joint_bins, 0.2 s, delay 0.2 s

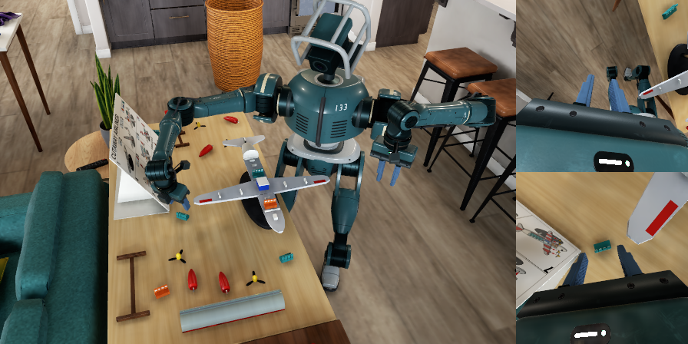R joints 94 55 -99 70 -78 105 -153, 467 -406 81, -34 5 -94, 20 98 -2, 54. L joints 135 49 -108 103 -59 100 -143, 404 230 288, 1 0 -100, -26 -96 0, 29. Torso joints 288. Base. Camera 1389 122 1069, -74 -21 -64, -27 96 1

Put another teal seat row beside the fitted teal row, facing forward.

126 128 128 127 128 127 125 126 128 128 128 128 128 128 128 67 128 128 128 128
